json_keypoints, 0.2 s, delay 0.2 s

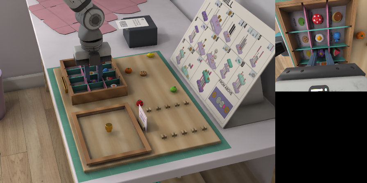R 531 109 35, -1 0 -100, 100 -4 -1, 27. Base. Camera 281 -1076 795, 26 79 -56, 95 -32 -1
{"arm": {"points": [531.5, 109.1, 154.7, 507.4, 110.0, 34.9, 554.2, 108.2, 34.6]}, "base": [0.0, 0.0, 0.000]}

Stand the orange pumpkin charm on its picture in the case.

{"arm": {"points": [537.0, 111.1, 191.6, 513.1, 113.2, 71.7, 559.8, 109.0, 71.5]}, "base": [-0.1, 0.0, 0.000]}
